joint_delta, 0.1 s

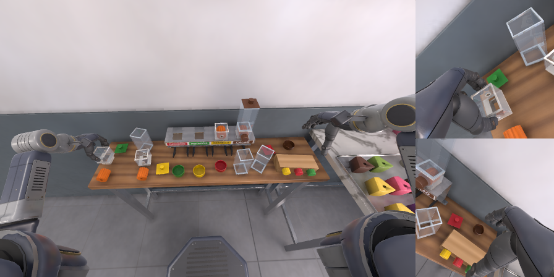R joints 86 70 -57 112 71 -91 13, 420 -387 1045, 0 0 -100, 100 0 0, 96, tips 15 -12 123, 21 106 124, 4 106 125, -13 107 122, -28 104 102. L joints 78 52 -61 86 54 -74 -10, 502 455 895, -1 -1 -100, -100 2 1, 51, tips 15 -12 124, 23 -78 125, 6 -78 125, -10 -40 62, -21 -39 56. Torso joints 562. Base. Camera 110 -3 1420, 65 -3 -76, -4 -100 0

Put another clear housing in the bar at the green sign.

L468510507569484446591485t501479497i499512498m499512497r500500497l501501499 B500500500
